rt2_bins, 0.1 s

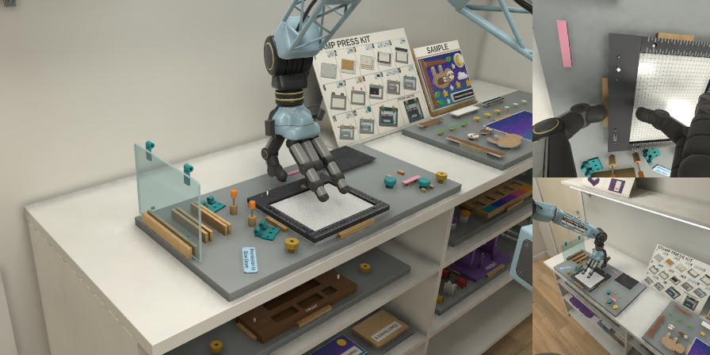R 714 296 899, -13 -3 -99, -95 -29 13, 44, tips 0 -34 158, 30 123 158, 0 33 160, -30 123 158. Base. Camera -283 802 1439, 83 -37 -43, -39 -92 3

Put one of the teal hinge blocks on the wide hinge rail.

0 127 128 134 128 128 128 181 128 128 128 128 128 128 128 128 128 128 128 128 128 128 128
